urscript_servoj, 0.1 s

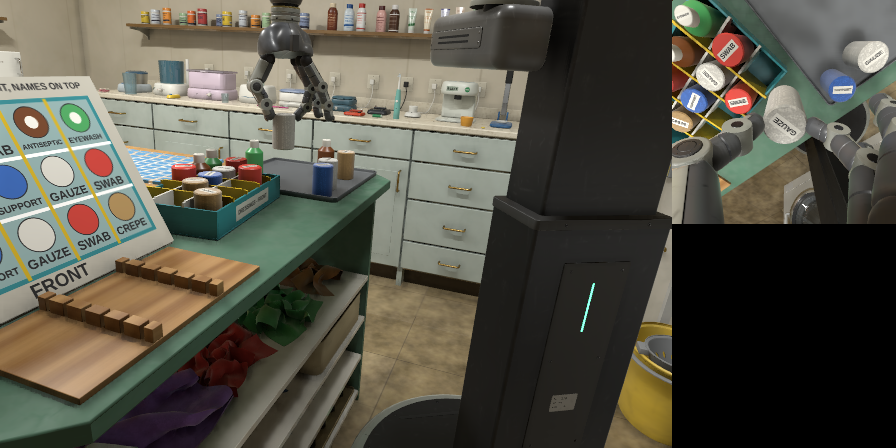R joints -60 35 -5 112 -4 38 118, 338 418 1004, 0 0 -100, 25 -97 0, 41, tips 0 -32 175, 30 95 176, 0 32 177, -30 95 176. Torso joints 910. Base. Camera -705 506 1109, 93 -19 -33, -19 -98 5
servoj([-1.0532, 0.6159, -0.0844, 1.9546, -0.0772, 0.6680, 2.0510])
rq_move(186)
set_thumb([0.000, -0.032, 0.175])
set_index([0.030, 0.095, 0.176])
set_middle([0.000, 0.032, 0.177])
set_ring([-0.030, 0.095, 0.176])
set_torso([0.910])
set_base([0.000, 0.000, 0.0000])

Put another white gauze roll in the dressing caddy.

servoj([-1.1460, 0.6365, -0.0815, 1.9092, -0.0886, 0.6969, 2.1086])
rq_move(211)
set_thumb([0.000, -0.008, 0.167])
set_middle([0.000, -0.003, 0.164])
set_ring([-0.030, 0.095, 0.177])
set_base([0.000, 0.000, 0.0002])
